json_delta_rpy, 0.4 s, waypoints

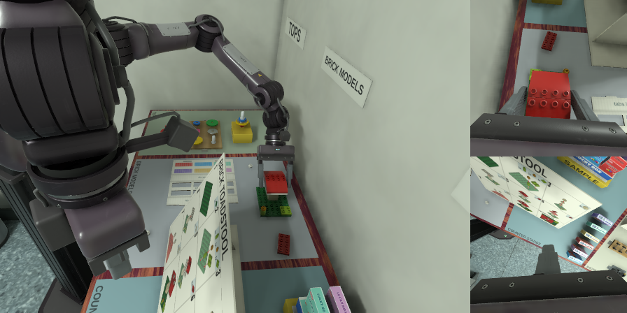R 516 -200 360, 0 -1 -100, 91 -42 0, 0. L 541 335 70, 29 -53 -80, -87 -49 1, 76. Base. Camera 699 -300 642, -34 73 -59, 89 45 4

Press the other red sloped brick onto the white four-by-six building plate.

{"right": {"position": {"x": 0.1, "y": 0.0, "z": -0.2}, "grip": 0.01}, "left": {"position": {"x": 1.4, "y": -1.3, "z": 0.9}, "rotation": {"roll": 0.3, "pitch": 0.3, "yaw": 0.0}}, "base": {"forward": -0.1, "left": 0.0, "turn_left": 0.0}}
